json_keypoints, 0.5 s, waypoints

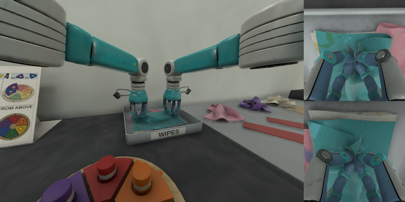R 636 -133 45, 4 0 -100, -84 54 -3, 4, tips 0 -12 121, 5 0 120, 0 6 121, -6 0 120. L 603 24 47, 6 1 -100, 53 85 4, 4, tips 0 10 120, 7 0 119, 0 -8 120, -9 0 121. Base. Camera 171 -6 239, 96 -6 -27, -7 -100 0
{"right": {"points": [631.0, -133.4, 164.5, 646.2, -139.7, 45.0, 625.6, -126.6, 44.2], "thumb": [0.0, -11.9, 120.7], "index": [5.4, 0.0, 119.8], "middle": [0.0, 6.0, 120.7], "ring": [-5.6, 0.0, 119.8]}, "left": {"points": [596.5, 22.4, 166.5, 609.9, 33.7, 47.1, 597.1, 13.4, 46.2], "thumb": [0.0, 9.8, 120.5], "index": [7.5, 0.0, 119.4], "middle": [0.0, -7.7, 119.9], "ring": [-9.2, 0.0, 120.6]}, "base": [0.0, 0.0, 0.000]}

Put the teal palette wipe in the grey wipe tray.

{"right": {"points": [625.8, -135.1, 152.3, 643.3, -138.6, 33.2, 626.5, -127.9, 32.1], "thumb": [0.0, 0.1, 113.7], "index": [-10.3, 0.0, 108.9], "middle": [0.0, -13.1, 107.5], "ring": [11.2, 0.0, 108.5]}, "left": {"points": [594.1, 21.6, 152.4, 608.4, 32.2, 33.3, 597.8, 15.2, 32.2], "thumb": [0.0, -0.3, 114.1], "index": [-8.3, 0.0, 109.2], "middle": [0.0, 8.8, 108.8], "ring": [8.9, 0.0, 108.9]}}
